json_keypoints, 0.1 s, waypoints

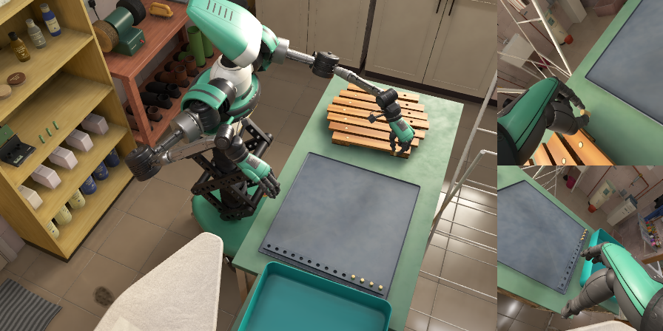R 346 -395 272, 0 0 -100, 100 0 0, 96, tips 15 -12 123, 21 106 124, 4 106 125, -12 107 122, -28 104 102. L 695 88 87, 0 -2 -100, -92 40 -1, 2, tips 15 -34 124, 16 -58 125, 7 -44 71, -10 -40 63, -22 -39 57. Base. Camera 769 -1178 1449, -32 55 -77, 89 44 -6
{"right": {"points": [346.1, -394.6, 391.7, 287.9, -394.9, 271.8, 403.9, -395.0, 271.5], "thumb": [15.0, -12.2, 123.0], "index": [21.1, 105.7, 124.2], "middle": [4.0, 106.3, 125.3], "ring": [-12.5, 106.7, 121.6], "little": [-28.1, 104.4, 102.2]}, "left": {"points": [695.4, 89.8, 206.6, 685.5, 92.3, 86.6, 705.3, 83.7, 86.7], "thumb": [15.0, -34.5, 124.2], "index": [15.8, -58.1, 125.3], "middle": [6.5, -44.0, 71.0], "ring": [-9.6, -40.1, 62.7], "little": [-21.6, -39.2, 56.7]}, "base": [0.0, 0.0, 0.000]}

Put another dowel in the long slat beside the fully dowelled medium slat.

{"right": {"points": [345.2, -398.6, 390.7, 287.0, -398.5, 270.8, 403.0, -398.6, 270.6], "thumb": [14.9, -12.0, 123.1], "index": [21.1, 105.6, 124.3], "middle": [3.9, 106.3, 125.3], "ring": [-12.6, 106.7, 121.6], "little": [-28.2, 104.3, 102.2]}, "left": {"points": [695.8, 85.3, 206.4, 686.0, 89.0, 86.4, 705.0, 81.0, 86.4], "thumb": [15.1, -37.2, 123.5], "index": [15.5, -55.8, 124.6], "middle": [6.4, -43.7, 71.8], "ring": [-9.7, -40.2, 62.6], "little": [-21.3, -39.5, 57.1]}, "base": [-1.0, 7.9, 0.011]}
